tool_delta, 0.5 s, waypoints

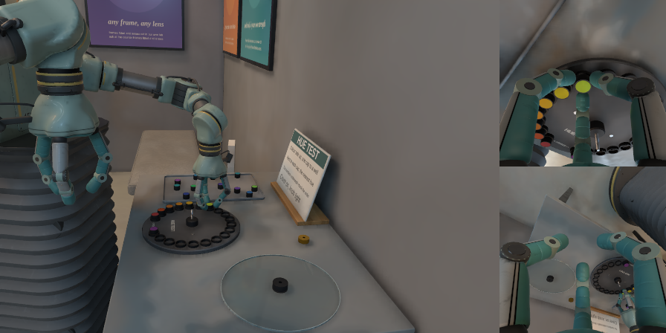R -266 237 544, 0 100 0, -21 0 98, 39, tips 0 -28 147, 24 14 147, -24 14 147. L -95 460 986, 0 100 0, 100 0 -6, 22, tips 0 18 146, 17 -9 147, -17 -10 146. Base. Camera 491, 1 33 94, 100 -5 0

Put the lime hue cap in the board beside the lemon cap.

R500500500500500500501i500500500m500500500 L504504486500500499504t500505501i501499500m500500499 B500500500
